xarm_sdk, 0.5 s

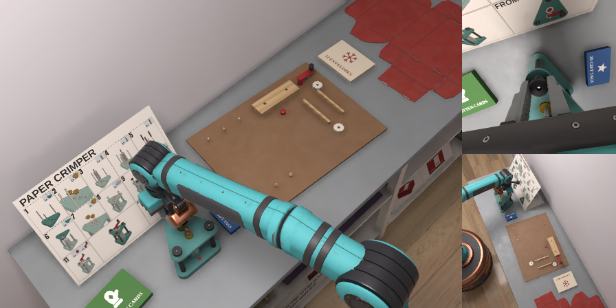R 595 365 139, 0 -1 -100, 34 -94 0, 25. Camera -152 376 1403, 55 -14 -82, -34 -94 -7
arm.set_servo_cartesian([594.8, 365.3, 138.9, 179.7, 0.2, 19.6])
arm.set_gripper_position(191)

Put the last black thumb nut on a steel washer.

arm.set_servo_cartesian([595.0, 365.2, 138.4, 180.0, -0.2, -18.4])
arm.set_gripper_position(159)
